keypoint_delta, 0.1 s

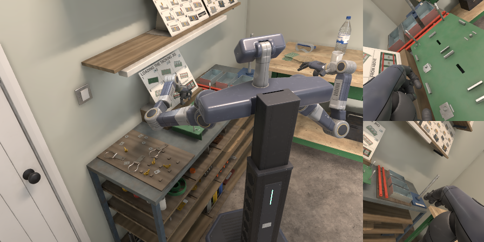R 644 727 1405, -22 87 43, -39 -48 78, 96, tips 15 -12 123, 21 106 124, 4 106 125, -13 107 122, -28 104 102. L -36 914 1523, -1 100 0, -55 0 -84, 25, tips 16 -19 106, 17 -75 107, 6 -44 74, -10 -41 65, -22 -39 60. Base. Camera 1038, -4 57 82, 100 7 0

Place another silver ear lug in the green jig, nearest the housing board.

R500500500500500500500500500 L465496459497499495502499503t500501500i500500500m500500500r500500500l501500499
